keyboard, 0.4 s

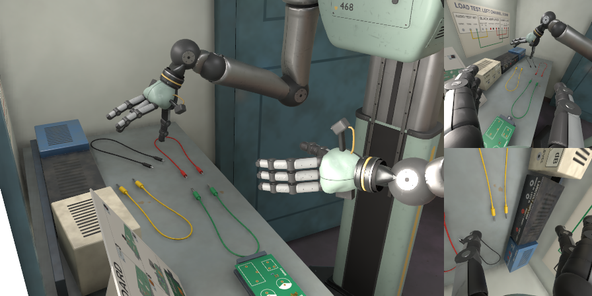R -209 499 1077, -50 85 -18, -59 -49 -64, 126, tips 0 -76 145, 23 103 129, 0 74 147, -23 103 129. L 126 408 752, -77 17 62, 63 0 78, 126, tips 0 76 145, 23 -74 147, 0 -74 147, -23 -74 147. Base. Camera 691, 0 45 89, 100 0 0

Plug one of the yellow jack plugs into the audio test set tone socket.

R> d8 f11 w8 l2
